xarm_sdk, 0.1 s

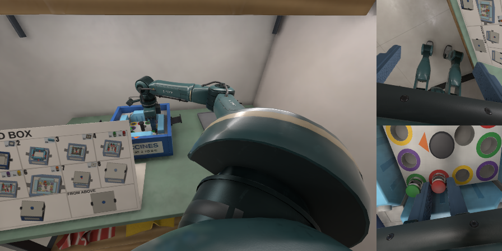R 496 -450 887, -1 -1 -100, 67 -74 0, 23. L 469 103 1190, 0 0 -100, 0 -100 0, 110. Base. Head -59 38. Camera 74 -74 1310, 41 -68 -61, -86 -51 0
right.set_servo_cartesian([496.4, -449.6, 887.1, -180.0, 0.7, 42.1])
right.set_gripper_position(179)
left.set_servo_cartesian([469.5, 103.0, 1189.8, 180.0, 0.0, 0.0])
left.set_gripper_position(850)
base.move(0.0, 0.0, 0.0)
head.move(-59.1, 37.8)

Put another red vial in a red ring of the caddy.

right.set_servo_cartesian([496.5, -449.6, 888.3, -179.9, 0.7, 42.1])
right.set_gripper_position(264)
base.move(0.0, 0.1, 0.0)
